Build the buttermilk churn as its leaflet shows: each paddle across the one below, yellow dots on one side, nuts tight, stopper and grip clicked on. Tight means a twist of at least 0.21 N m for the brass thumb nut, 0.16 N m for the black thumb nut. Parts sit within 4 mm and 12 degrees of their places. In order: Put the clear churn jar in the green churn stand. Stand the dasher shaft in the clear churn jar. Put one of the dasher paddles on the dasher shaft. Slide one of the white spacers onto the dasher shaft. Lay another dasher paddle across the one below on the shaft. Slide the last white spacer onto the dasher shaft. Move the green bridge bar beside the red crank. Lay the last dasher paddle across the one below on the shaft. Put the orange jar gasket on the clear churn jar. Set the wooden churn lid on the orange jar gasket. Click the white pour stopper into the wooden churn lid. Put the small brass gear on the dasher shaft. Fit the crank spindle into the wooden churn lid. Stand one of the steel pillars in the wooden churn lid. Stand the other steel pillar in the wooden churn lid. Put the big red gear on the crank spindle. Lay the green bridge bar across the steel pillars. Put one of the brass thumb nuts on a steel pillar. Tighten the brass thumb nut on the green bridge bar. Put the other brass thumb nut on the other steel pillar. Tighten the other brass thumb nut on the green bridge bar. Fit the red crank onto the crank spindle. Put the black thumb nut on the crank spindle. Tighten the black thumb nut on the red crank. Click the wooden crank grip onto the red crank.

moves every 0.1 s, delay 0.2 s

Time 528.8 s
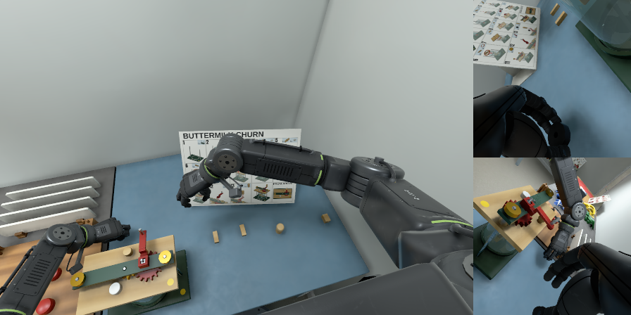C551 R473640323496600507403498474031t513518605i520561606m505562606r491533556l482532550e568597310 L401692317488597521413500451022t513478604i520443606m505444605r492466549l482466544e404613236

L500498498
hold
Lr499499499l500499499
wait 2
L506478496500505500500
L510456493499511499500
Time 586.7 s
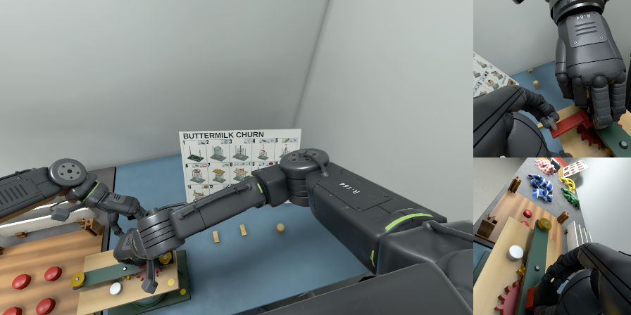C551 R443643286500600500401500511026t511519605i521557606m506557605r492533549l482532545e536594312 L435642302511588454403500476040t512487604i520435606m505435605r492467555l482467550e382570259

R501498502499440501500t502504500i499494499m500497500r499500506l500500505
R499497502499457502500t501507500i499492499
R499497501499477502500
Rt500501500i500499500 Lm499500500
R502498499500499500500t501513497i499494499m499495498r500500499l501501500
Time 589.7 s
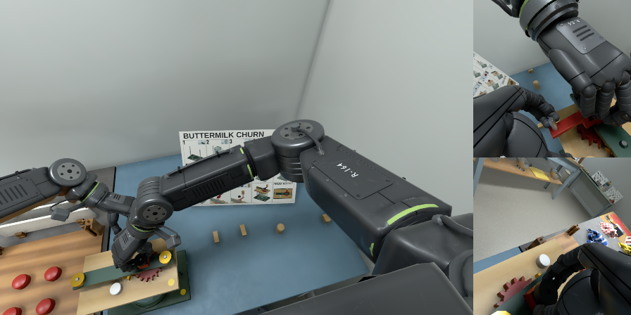C552 R443643286500600500419500441025t512520605i520557606m505557605r492533555l482532550e531581318 L435642302511588454403500476040t512487604i520435606m505434605r492467555l482467550e383570259

R501499499500502500500t503526491i498486495m499489495r500500498l500500498
R501500499500513500500t503530488i498484494m499488494r500500497
R502500499501533499500t503522492i498488496m500491496l501500498
R502500498500550500500t503521493m500492497r500500498l501500498
R502499498500561501500i498487496r500500498
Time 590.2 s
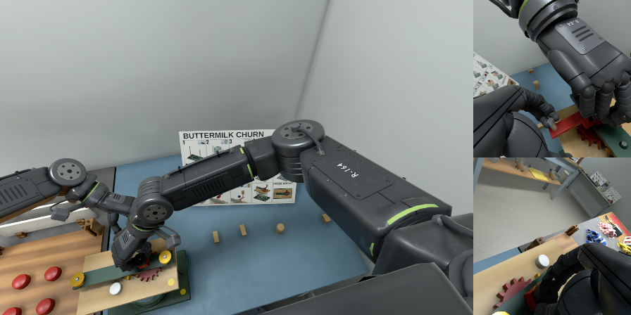C552 R443643287501600500412501452020t511522604i520556605m505555604r492534553l482532548e532581318 L435642302511588454403500476040t512487604i520435606m505434605r492467555l482467550e383570259

R500498499500554502500t504524491m499490496r500500498l500500498
R500498500500536502500t506526490i498485495r500500498l500500498
Rm500489495r500500498
R500498499501505501500r500500498l500501498
Rr500501498
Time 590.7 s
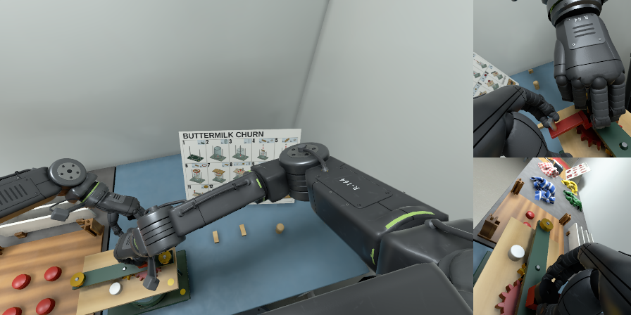C551 R443643287500600499401500512020t510523604i521556605m504555605r492533550l483533545e535592314 L435642302511588454403500476040t512487604i520435606m505434605r492467555l482467550e382570259

hold
Rt506525491i497486495m499490496l500501499
R500499499t505519494i498490497m500493497
Rt501506499i499496499m500497499
R500499499500499500500t499500500i501500500m501501500l500499501
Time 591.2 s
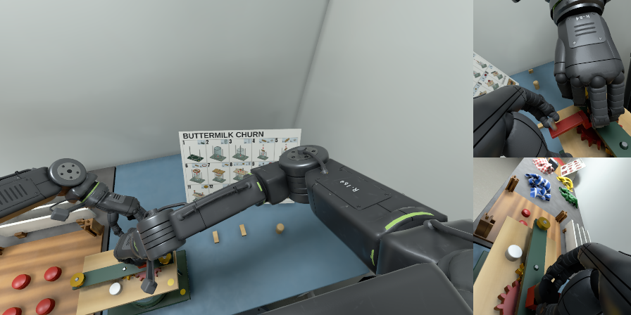C551 R443643286500600500401500515021t511522604i520556605m505555604r492534548l482534543e535593313 L435642302511588454403500476040t512487604i520435606m505434605r492467555l482467550e382570259

R501499499500498500500t500499500i500501500m500502500
R501499499500495500500t500499500i500502500m500502500
R502500499500477500500t500499500i500503500m500503500
R502500499500457499500t501496500i500506500m500506500r500500501
R502500500500442499500t502495500l501499502
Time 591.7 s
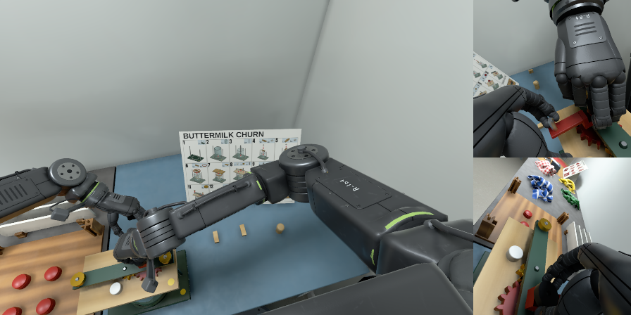C551 R443643286500600500400500507027t510518605i521558605m505557605r492534548l482533544e536591314 L435642302511588454403500476040t512487604i520435606m505434605r492467555l482467550e382570259

R501498502499440500500t502505500i499496500m500498501r500499507l500500506
R499497502499457502500
hold
Rt500501500i500499500m500494500
Rt500508498i500496499m500497499
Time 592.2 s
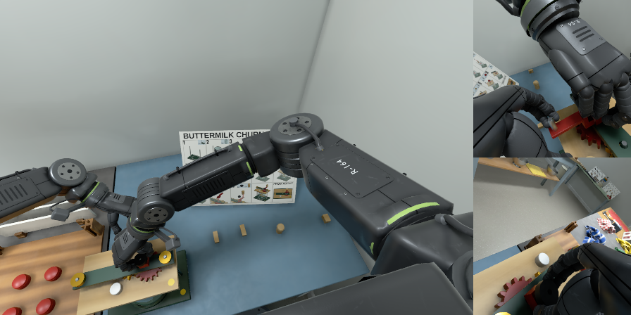C552 R443643286500600500418500442026t512519605i520558606m505558606r492533555l482533550e530578319 L435642302511588454403500476040t512487604i520435606m505434605r492467555l482467550e383570258

R501499499500501500500t502521494i499490497m499492496r499501499l501500498
R501499499500505500500t503531488i498484495m499488494r500500497
R502499498500522500500t502524492i498487496m500490496e510509499
R502500498500542500500t503524492i498487496m500490496r500500498l500500498e517523495
R502499498500557500500r500500498l500500498
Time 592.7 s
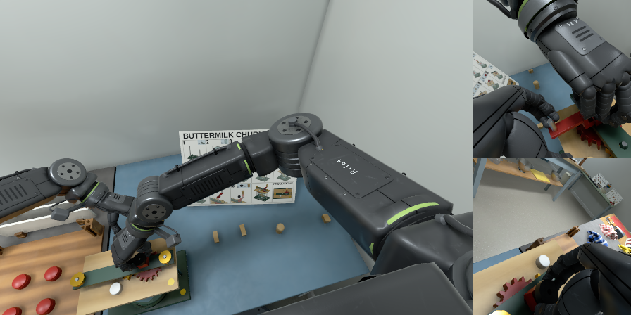C552 R443643287500600500415500447021t512522604i520556605m505555605r492533553l482533548e531578319 L435642302511588454403500476040t512487604i520435606m505434605r492467555l482467550e382570259

R501498499500561501500t504525491i498486496m499489496r500500498
R500498499500546502500t505527490i498485495m500488495r500500498l501500498
Rt506529489m500487495r500500498
Rt506528489m500488495r500500498l500500498 Lm501501500
R500498499501502501500t506527490i497486495r500501498l500500498
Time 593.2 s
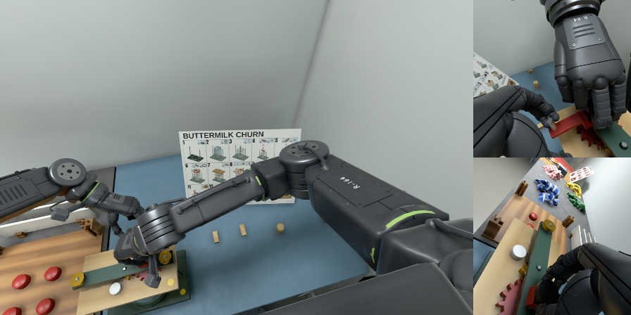C551 R443643287500600499401500510021t511522604i521556605m505555605r492533550l483533546e535591314 L435642302511588454403500476040t512487604i520435606m505434605r492467555l482467550e382570259

Rt506526491i497487496m499489496
Rt506525491m499490496l500501499
R500499499t505524491i498487496r499501499 Lm499500500
Rt502513497i499493498m500495498
Rt499500500i500499500m501500500r500499500l500499500
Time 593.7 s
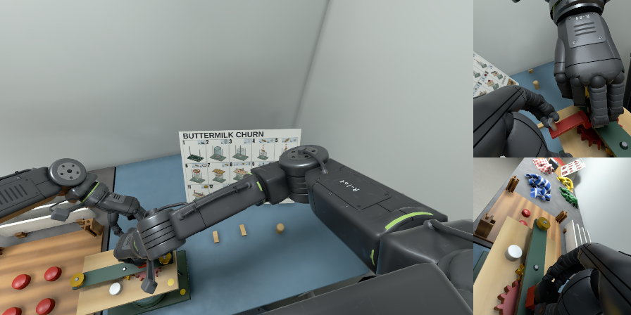C551 R443643287500600500401500514021t512522604i520556606m505555605r492534548l482534544e536593313 L435642302511588454403500476040t512487604i520435606m506434605r492467555l482467550e382570259

R500499499500499500500t499499500i500501500m501501500r501499501
R501499499500498500500t500499500i500502500m500502500
R501499499500487500500t500499500i500503500m500503500
R502500498500467500500t500499500i500503500m500503500
R502500499500448499500t501495500i500506500m500506500r500500502l500500501
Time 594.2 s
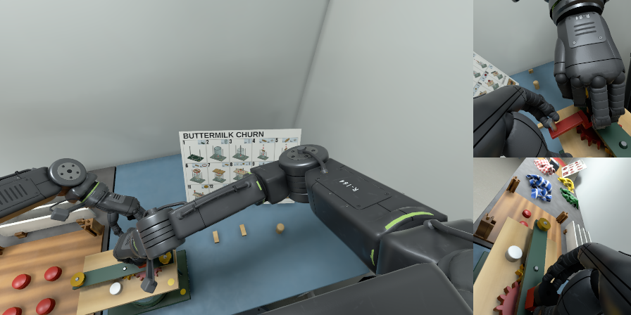C551 R443642287500600500401500511027t511518605i520558606m505557605r492534548l482533544e536592314 L435642302511588454403500476040t512487604i520435606m505434605r492467555l482467550e382570259

R502500501500438500500t501496500i500504500r499501504l500501503
R500498502499447501500t501507500i500493500m500495500r499500507l500500506
R499497501498467502500t501508500i500493500m500495500
R500497499499486501500i500493500m500495500
Rt500502499i500497499m500497500
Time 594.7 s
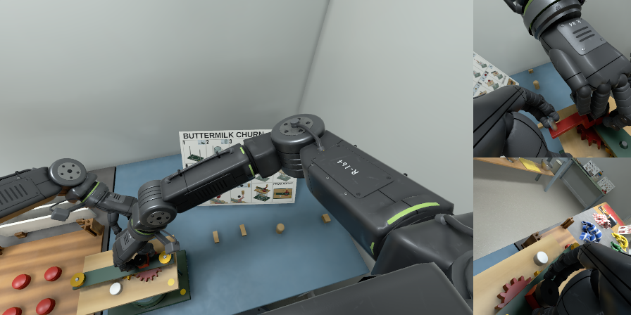C552 R443643287500600500418500443026t513519605i520558606m505557605r492534555l482533549e530578319 L435642302511588454403500476040t512487604i520435606m505434605r492467555l482467550e383570258

R502498499500501500500t501515496i499491497m500495498r500500499
R501499499t502526490i498485495m499489495r500500497l501500498
R501499499500513500500t503533486i497483494m499487494e505504500
R502500499500532500500t504532487i497483494e514516497
R502500498500551500500t504523492i498486495m500491496r500500498l501500498
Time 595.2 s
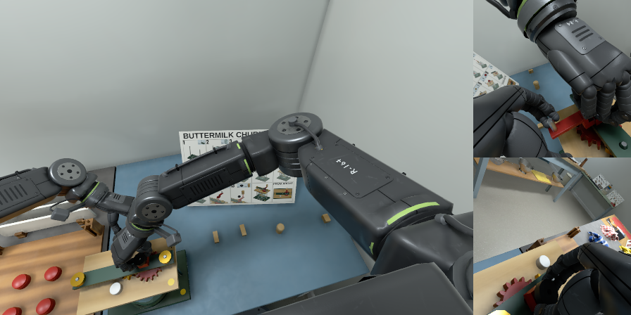C551 R443643287500600500417500444021t511522604i520556605m505555605r492534553l482533548e530578319 L435642302511588454403500476040t512487604i520435606m505434605r492467555l482467550e382570259

R501499498500561501500i498486496r500500498 Lm501500500
R500497499500555502500t505524491i498485495m500490496r500500498l500500498
R500497500501536502500t506526491m500489496r500500498l500500498
Rr500500498 Lm500501500
R500499499501505501500t505525491m500490496r500500498l500500498
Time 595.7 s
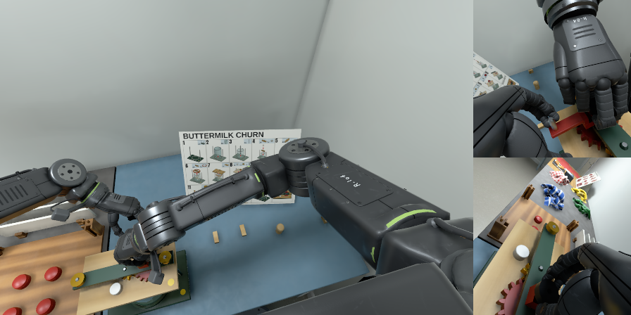C551 R443643287500600499400501506021t511522604i520556606m505555605r492533551l482533546e535589315 L435642302511588454403500476040t512487604i520435606m506434605r492467555l482467550e382570259

Rt505524492r500501498l500501498
hold
Rt504518495i498490497m500493497
Rt501506499i499497499m500498499r500499500l500500501
R500499499500499500500t499500500i500501500m500501500r500499501
R500499499500498500500t500499500i500501500m500501500l500499501 Lm499500500
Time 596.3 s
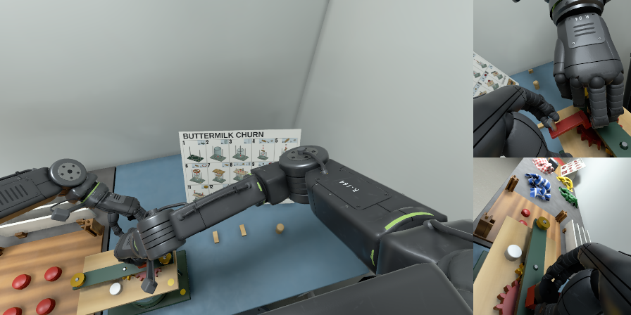C551 R443643287500600500401500515022t512521605i520556606m505555605r492534548l482534543e536593313 L435642302511588454403500476040t512487604i520435606m506434605r492467555l482467550e382570259

R501499499500495500500t500499500i500502500m500502500
R501500499500477500500t500499500i500503500m500503500
R502500498500457500500t501496499i500506500m500506500r500500501l500500501
R502500500500442500500t501495499r500500503l500500502
R501498501499440500500t502505500i499495500m500497501r500501506l500500506
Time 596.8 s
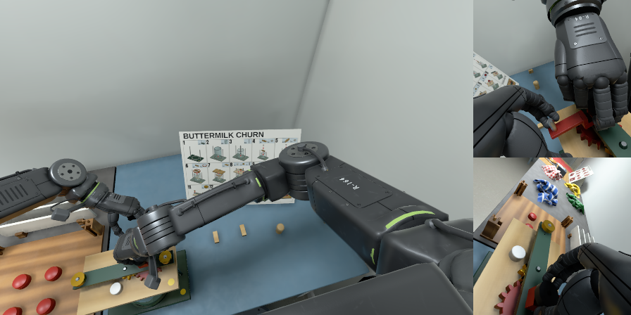C551 R443643286500600500400500500028t511518605i520559606m505558605r492533549l482533544e535591314 L435642302511588454403500476040t512487604i520435606m505434605r492467555l482467550e382570259

R500497502499457501500t501506500i499494499m500496500
Rt501510500i500493499m500495500
Rt500499500i500499500m500494500
Rt501512497i499494499m500494498r500500499l501500499
R501499499500501500500t502524492i498488497m500490496r500500497l501500498
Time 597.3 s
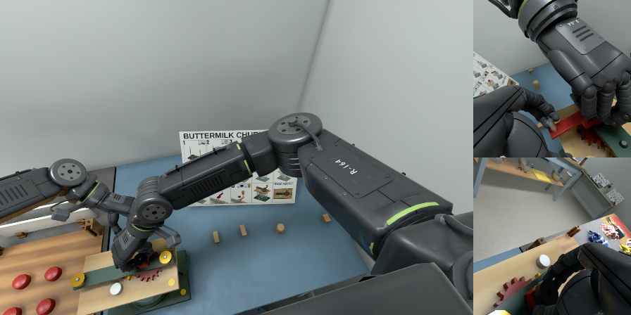C551 R443643287500600500419500441025t513519605i520557605m505557606r492534555l482533550e530578319 L435642302511588454403500476040t512487604i520435606m505434605r492467555l482467550e383570259

R501499499500505500500t502525491i498488496
R501499499500522500500t501525492i499487496m499489495l501500498e511512499
R502500498500542500500t501524492r500500498l500500498
R502499498500557500500t502525491i498487496m499488495r500500498e520540487
R501498499500561502500t504527490i498487496m500487494r500500498l500500498 Lm501500500
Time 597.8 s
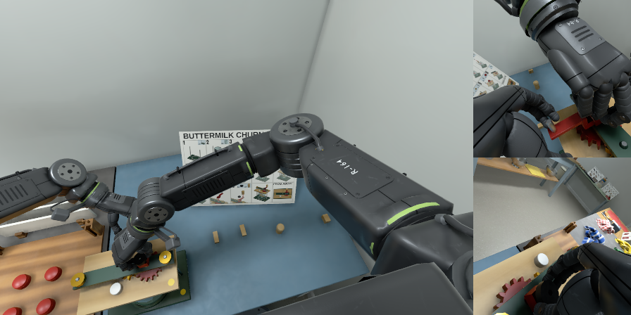C551 R443643287501600500412501452022t512521604i520556605m505556605r492534553l483533548e530578319 L435642302511588454403500476040t512487604i520435606m505434605r492467555l482467550e383570259

R500498500501546502500t505529489i498486496m500486494r500500498
R500498500501526502500r500500498l500500498
Rt506527490i497488496r500500498
Rt507526491i497489496m499487495r499501498l500501498
Rt507524492i497490497m499488495
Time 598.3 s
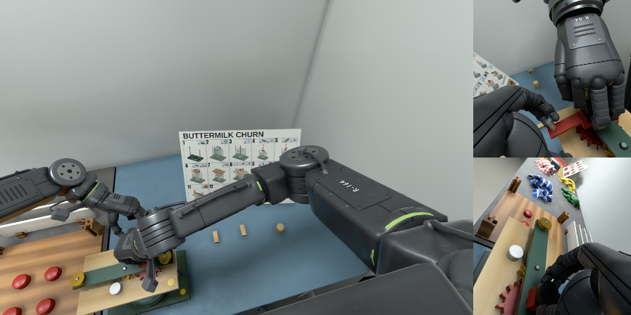C551 R443643287500600499401500514021t509521604i521554605m506556605r492534549l482533545e536593313 L435642302511588455403500476040t512487604i520435606m506434605r492467555l482467550e382570259

Rt507523493i498491497 Lm499501500
Rt504512498i499495499m499494498
R500499500500499500500t499500500i500499500m500499500r501499501l500499501
Rt500499500i500501500m500501500 Lm500502499
R501499500500498500500t500499500i500502500m500502500
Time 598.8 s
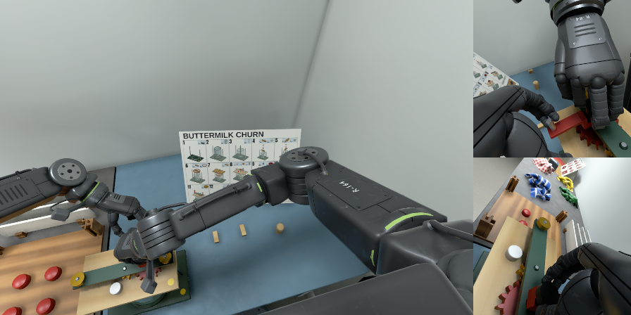C551 R443643287500600500401500514023t510520605i520555606m505556606r491535548l482534544e536593313 L435642302511588454403500476040t512487604i520435606m505433605r492467555l482467550e382570259

R501499499500487500500t501499500i500503500m500503500
R502500498500467500500t500499500i500503500m500503500
R502500499500448500500t502495499i500507499m500505499r500500502l500500501 Lm500499501
R502500500500438500500t502496500r499500503l501499502
R500497502499447501500t503507500i499494500m500494500r499500506l500500505
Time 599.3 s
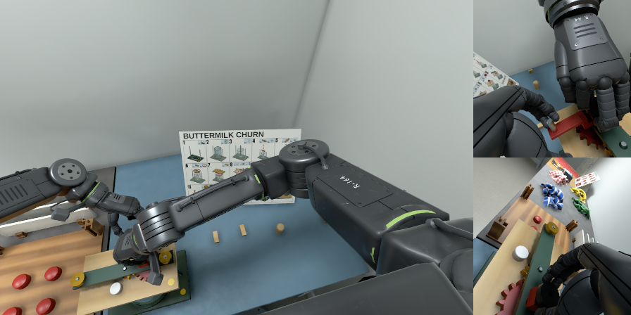C551 R443643286501600500401501484030t510517604i520559606m505560605r492534549l482533545e535586317 L435642302511588454403500476040t512487604i520435606m505435605r492467555l482467550e382570259

R499496502499467502500t502508500i499496500m500496500
Rt501506500i500495500m500495500l500500503
R502498499499497501500t500501500m500499500
R502499499499501500500t501513497i499492498m500494498r500500499l501500500
R502499499500502500500t502526491i498486496m499488495r500500498l501500498
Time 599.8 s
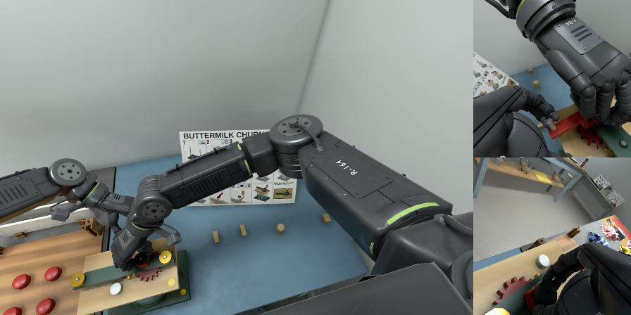C551 R443643287500600500419500441026t513519605i520558606m505557605r491534555l482533550e530579319 L435642302511588454403500476040t512487604i520435606m505434606r492467555l482467550e383570259

R501500499500513500500t504534486i498482494m499484493e504503500
R502500499501532499500t503532486i498482494m499486494r500500497l501500498e513514498
R502500498500550500500t503529488m500488495l501500498
R501499498500561501500t505530487i496482494m500487494r500500498
R500498499500555502500t508528488r500500498l500500498
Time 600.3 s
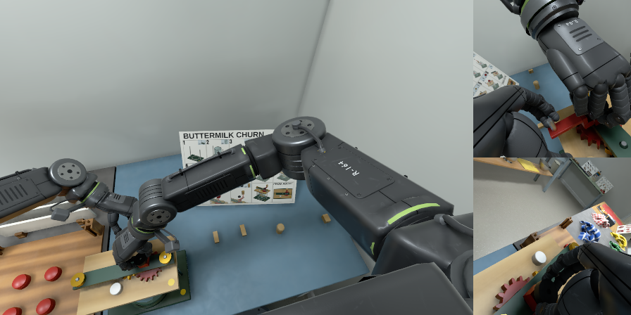C552 R443643287501600500409501458020t510523604i521556605m505554604r492534553l483533548e532580319 L435642302511588454403500476040t512487604i520435606m505434606r492467555l482467550e383570259

R500498501501536502500t511526490i497486495m499487495r500500498l500500498 Lm500501499
R500498501t513524491i498488496r500500498 Lm500502499
Rt514522493i498489497m499489496r500501498l500500498 Lm500503499
Rt515520493i498490497m499490496r500501498l500501499
Rt515519494m499491496l500501499 Lm499504500
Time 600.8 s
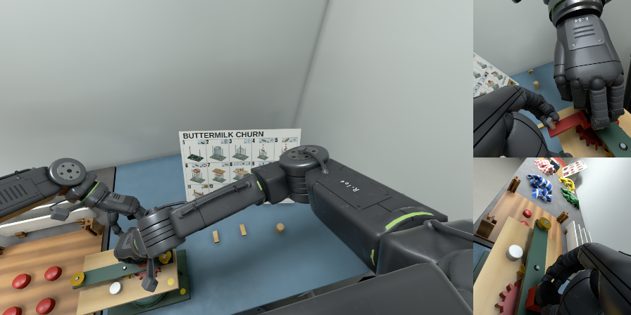C551 R443643287500600500401500514019t505523603i521554605m505555605r492534549l482533545e536593313 L435642303511588455403500476041t512487604i520435606m506433605r492467555l482467550e382570259

Rt511514497i498493498m499493498
Rt503505499i499498499m500498499
R501499499500500500500t499500500i499500500m501501500r500500501l500499500 Lm499504500
R501499499t499499500i500501500m501502500
R501499499500495500500t500499500i500502500m500502500
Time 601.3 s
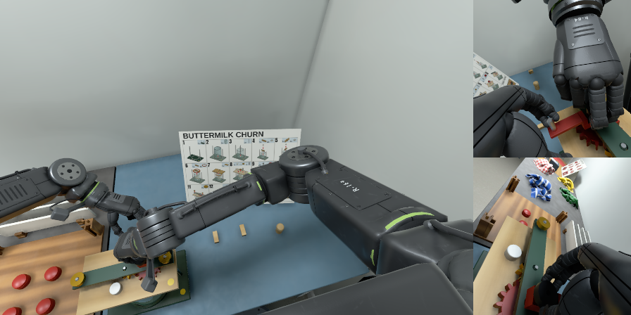C551 R443643287500600500401500514021t505522604i521555605m505555605r492534548l482534544e536593313 L435642302511588454403500476040t512487604i520435606m505434605r492467555l482467550e382570259

R502500499500477500500t501498500i500503500m500503500
R502500499500457499500t502494500i500506500m500506500r500500501l500500501
R502500500499442499500t505493500i499506500r500499502l500500503
R501498501499440500500t507504501i499496500m500497500r500499506l500500506 Lm501500500
R499496501499457502500i499494500m500495500
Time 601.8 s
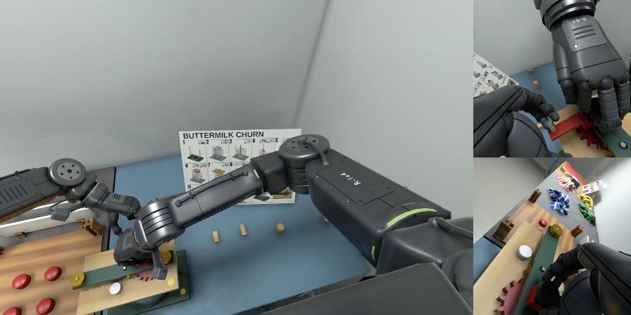C551 R443643287501600500401501484030t506518604i521560605m506560605r492534549l482533544e535588316 L435642302511588454403500476039t512487604i520435606m505436605r492467555l482467550e382570259

R500496499t504506500 Lm500499500
Rt502501500i500500499m500495500 Lm500499500
Rt501508498i499495498m499498499 Lm500499500
R502499499499501500500t502521494i499489497m499493497r500501498l501500498 Lm500499500
R501500499500505500500t503532487i498483495m499488494r500500497
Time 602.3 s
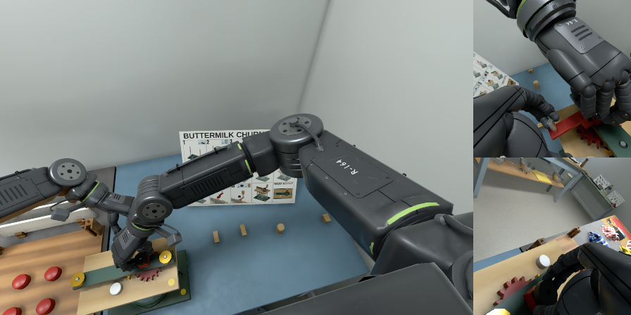C551 R443643287500600500419500441026t512519605i520558605m506556605r492533555l482533550e530578319 L435642302511588454403500476039t512487604i520435606m505435605r492467555l482467550e383570259

R501500499500523500500t504534485i498482494m499485493e510509499
R502500499500542499500t504533486r500500498l501500498e517522495
R502499498500557500500t504532486r500500498
R501498499500561502500t506530487r500500498l501500498
R500498500501546502500t509528489i495485495r500500498l500500498
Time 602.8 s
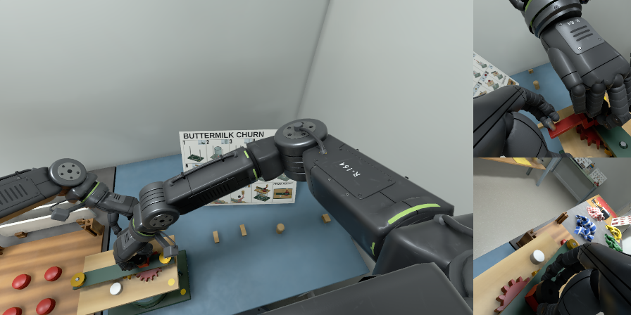C551 R444643287502600499403502474019t507524603i523555605m504556605r492534552l483533547e534584318 L435642302511588454403500476040t512487604i520435606m505434605r492467555l482467550e383570259

R500498501501526502500t513525491i495487496m501486494r500500498
R500498502t515523492i495488496m501487495r500500498l500500498
Rt516521493i497488496m501489496r500501498l500501498 Lm500502500
Rt516520493i497489496m500490496 Lm500503500
Rt516519494i497490497m499492497
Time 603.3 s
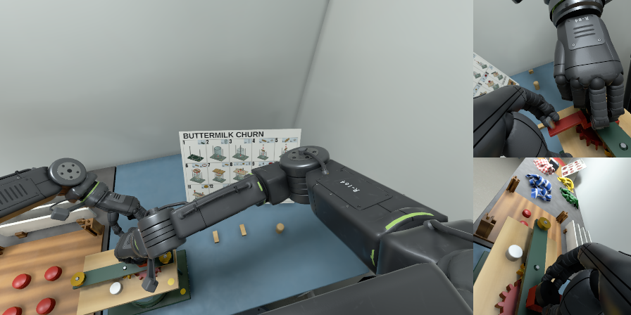C551 R443643287500600500401500514018t505524603i521555605m506555605r492533549l482533544e536593313 L435642303512588454403500476041t512487604i520435606m506433605r492467555l482467550e382570259

Rt508510498i498495498m499496498
R501499499500500500500t499500500i500499500m499500500r500499501l500499501 Lm499504500
R501499499500499500500t499499500i501500500m500501500
Rt500499500i500501500m501502500
R501499499500488500500t501498500i500502500m501502500
R502500498500467500500t501498500i500503500m500503500
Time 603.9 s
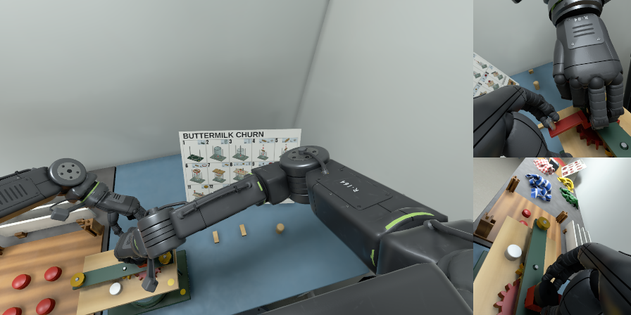C551 R443643287500600500401500513022t504522604i521556605m505556605r492533549l482533544e536593313 L435642302511588454403500476039t512487604i520435606m505435605r492467555l482467550e382570259

R502500498500448499500t504492500i499507500m500507500r500500502l500500501
R502499500500438500500t506494500i499505500l500500503 Lm501500500
R500497502499447501500t507505501i499495500m500496500r499501506l500500506
Rt505506501i499495500m500492501 Lm500499500
Ri500495500m499490501l500500503 Lm500499500
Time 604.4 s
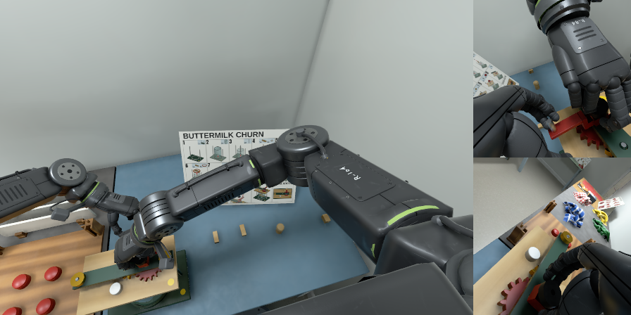C551 R444643286502600501406502466034t508516604i521562605m506563605r492533550l482533545e533582318 L435642302511588454403500476039t512487604i520435606m505436605r492467555l482467550e382570259

R501498498t501500500i499500500m500495500
Rt501508498i499495499m500498498 Lm500499500
R501499499500501500500t502522493i499490497m500493496r500500498l501500498
R501500499500513500500t504533487i498484495m499487493e506505500
R502500499500532500500t504534486i498482494m499485493r500500498e515517497
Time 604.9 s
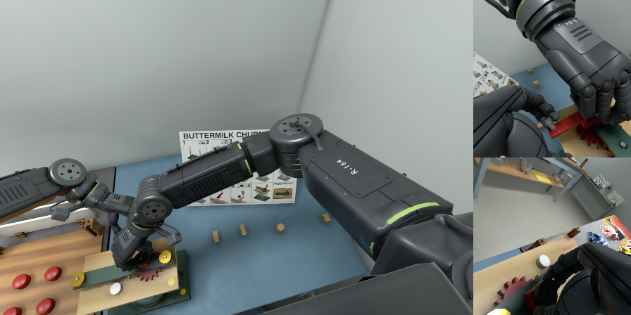C551 R443643287500600500419500441024t512520605i520558606m506556605r491534555l482533550e530578319 L435642302511588454403500476040t512487604i520435606m505435605r492467555l482467550e382570259

R502500498500551500500m499484493r500500498l501500498
R502499498500561501500t508531486r500500498
R501498500501555502500t512529488i497484495r500500498l501500498
R500498501501536502500t516527490i496487496m499484494r500500498l500500498
Rt516524492i496488496m499485494r500500498l500500498 Lm500502501
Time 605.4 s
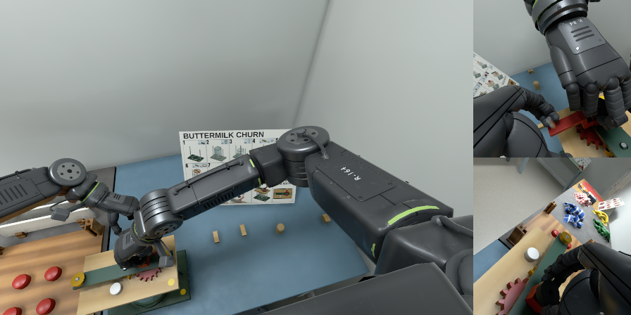C551 R443643287501600499401501483019t503524603i521555605m506557605r491534552l483533547e535586317 L435642302512588455403500476041t512487604i520435606m505433605r492467555l482467550e382570259

Rt516521493i497488496m499489495r500500498l500500498 Lm500503501
Rt517519494i498490497m499491496r500501498
R501498499500501500500t517517495i497491497m499492497r500501498l500501498
Rt516515495i497492497m499493497 Lm500504500
R501499498500500500500t515514496m499494497
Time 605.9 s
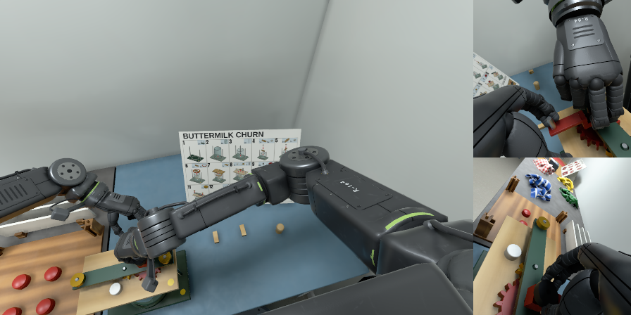C552 R443643287500600500401500514018t505524603i521555605m506554605r492534549l482533544e536593313 L435642302512588454403500476041t512487604i520434606m506433606r492467555l482467550e382570259

R505499496500495500500r500501499l500501499 Lm500504499
R508499494500489500500t515518495i498490497m499493497 Lm499504499
R508499494500486500500t516521493i497488496m499491497
R506499495500487500500t511517495i498489497m500492497 Li500500499
R504499496500490500500t504505499i499496499m500497499
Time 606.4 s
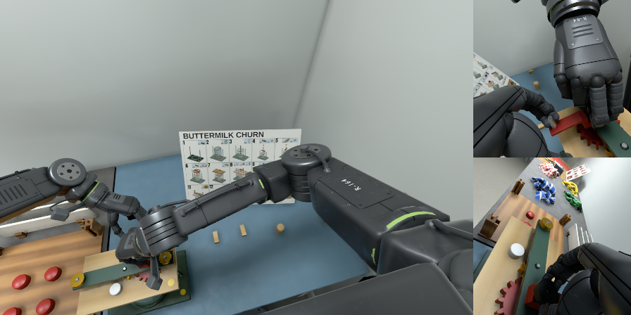C552 R444643287500600500400500507019t508525603i521557605m505555605r492535547l482534543e537592313 L435642302512588454403501476040t512487604i520434606m506434605r492467555l482467550e382570258

R503499496500492500500t499499500i500499500m501500500
R503499497500493500500t499498500i500501500m500501500 Li499502500
R503499497500494500500t500498500i500501500m500501500
R502499498500494500500t501497500i500502500m500502500 Li499502500m500498501
R502500499499494500500t501493500i500505500m501505500r500499501l500500501 Li499502500m500497501
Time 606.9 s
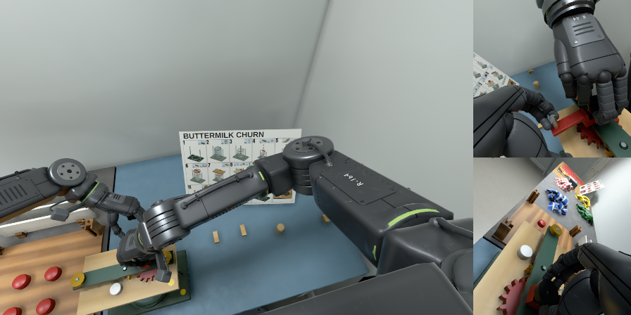C551 R445643286499600500400499492024t507522604i520559606m505558605r492535547l482534543e538589316 L435642302512588455403500476038t512487604i520433605m505438604r492467555l482467550e382570259

R501500499t503492500i500506499m501508499l500499503 Lm500496501
Rt504494501i500504500m501508500r500499505l501498505 Li499502500m500495501
R501499499m500503500 Li500502500m500495501
Rt503499500l500500503 Li500503500m500495501
Rr500500502l500500502
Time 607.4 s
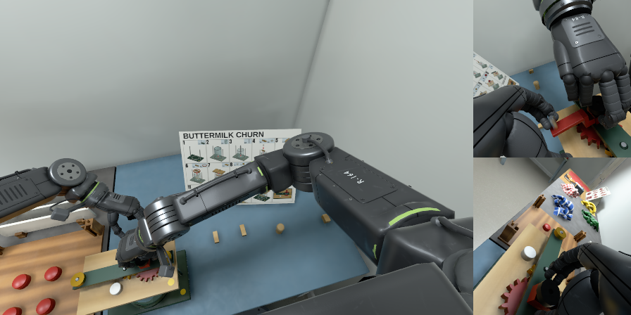C551 R445643286499600499401499487039t511514604i520565605m506566605r492534551l482533547e537587317 L435642302511588455403500476039t512487604i519434605m505436605r492467555l482467550e382570259

Rt501500500m500499500r500500502 Lm501495501
Rl500500502 L501496499m501496502
Rr500500502 L501489499m501496502
L501482499i500502500
L502478499i500499500m500502499
L502481499
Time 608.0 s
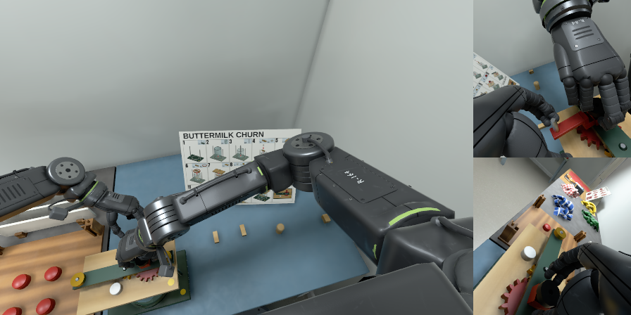C551 R445643286499600499401499487038t512514604i520565606m505565605r492534555l482533550e537587317 L435639302511588454403500476041t512487604i520436605m506431607r492467555l482467550e382569258

Lm500503499
L501495499i500499500
hold
hold
L499485501501499500500
L495475504502497501500
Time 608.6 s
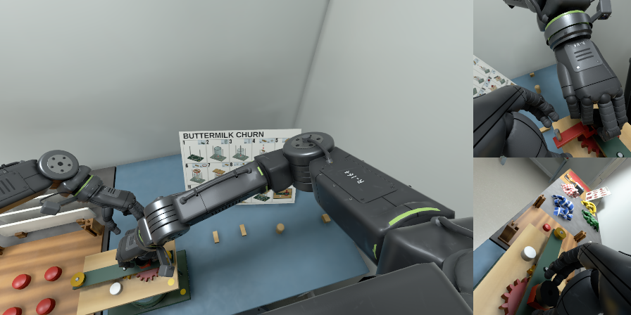C551 R445643286499600499401499487038t512514605i520565606m505565605r492534555l482533550e537587317 L435635302511588454403500476040t512487604i520435605m506434605r492467555l482467550e381567257

L482479512509490502500e490486483
L467495521516483503500e489491477
L456510529522477503500
L450517532524475504500
L449521533525474504500
